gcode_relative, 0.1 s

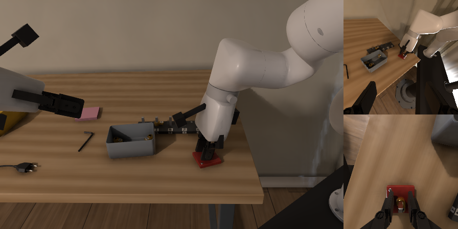R 363 -115 839, 7 25 -97, 96 -28 0, 28. L 380 190 1066, 3 -83 -56, -94 -21 26, 89. Camera -65 244 1278, 73 -45 -51, -55 -83 -5

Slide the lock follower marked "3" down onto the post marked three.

T1 G91 G1 X0.0 Y-0.1 Z1.0
